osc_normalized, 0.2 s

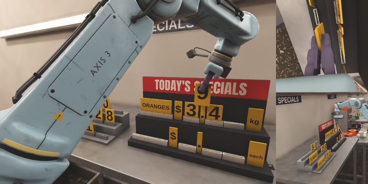R 585 -199 250, 0 43 -90, 100 -1 -1, 3. Base. Camera 30 -233 357, 87 44 -22, 44 -90 -3

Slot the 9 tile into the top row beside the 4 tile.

[0.041, -0.297, -0.042, 0.000, -0.006, 0.001, 1.00, 0.000, 0.000, 0.000]
